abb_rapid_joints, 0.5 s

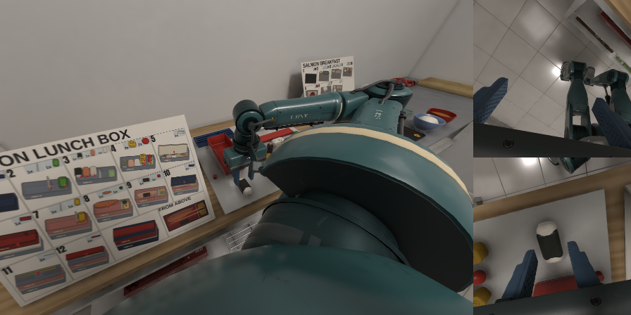R joints 78 98 -81 143 -92 86 -108, 255 -339 67, 1 1 -100, 45 89 1, 40. L joints 122 85 -89 132 -64 112 -128, 273 330 223, 0 0 -100, 0 -100 0, 110. Torso joints 360. Base. Head -53 42. Camera 79 -67 445, 45 -59 -67, -80 -60 0
T_ROB_R: MoveAbsJ [77.9,97.7,-81.1,142.9,-91.6,86.3,-107.6], vmax, fine, tool0;
T_ROB_R: g_MoveTo 40.2;
T_ROB_L: MoveAbsJ [122.3,85.0,-88.9,131.9,-64.3,112.1,-127.9], vmax, fine, tool0;
T_ROB_L: g_MoveTo 110.0;
Set_torso [359.9];
Set_base [0.0,0.0,0.0];
Set_head [-53.1,42.0];

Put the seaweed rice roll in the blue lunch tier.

T_ROB_R: MoveAbsJ [73.8,97.4,-84.8,141.9,-97.3,81.2,-108.4], vmax, fine, tool0;
